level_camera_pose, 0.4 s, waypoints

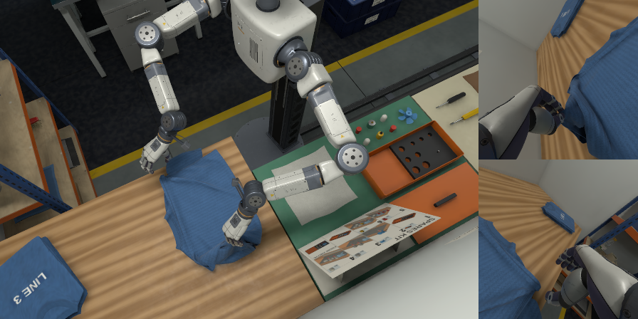R -373 1247 560, -11 99 -9, -76 -14 -64, 59, tips 15 10 124, 21 84 125, 4 84 125, -13 85 121, -28 87 109. L -58 1246 274, 15 96 -23, 83 0 56, 0, tips 18 -47 121, 21 -59 127, 4 -51 124, -12 -49 122, -27 -52 110. Base. Camera 2201, -4 91 42, 100 4 0
R407812390489599491424486436059t500500500i500500500m500500500r500500500l500500500 L485811318515596477583500556000t500500500i500500500m500500500r500500500l500500500 B500500500

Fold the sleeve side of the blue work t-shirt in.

L480810328517593468588500548000t500480488i498521492m500505497r500499500
